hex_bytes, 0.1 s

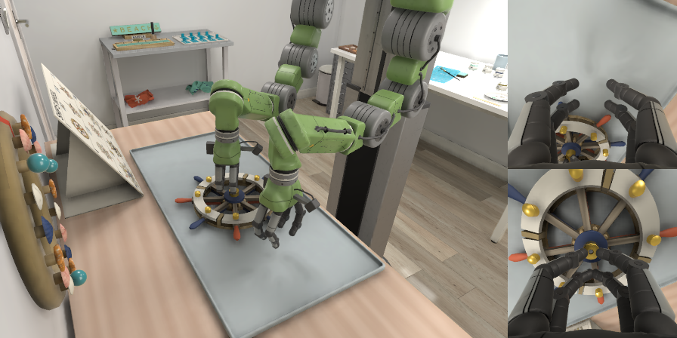R -57 568 801, -1 100 0, -5 0 -100, 11, tips 19 -14 145, 18 13 146, -18 5 145, -18 -5 145. L 70 558 611, 0 100 0, -71 0 -70, 40, tips 19 28 147, 18 -28 147, -18 -28 146, -18 28 146. Base. Camera 630, 1 54 84, 100 -3 0

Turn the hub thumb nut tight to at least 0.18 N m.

7FC7D28008007FFAAEFFF7FE80D7F48007F37F48007F47E78008017F3800800800800800800AE3800800800800800800800800800800800800800800800
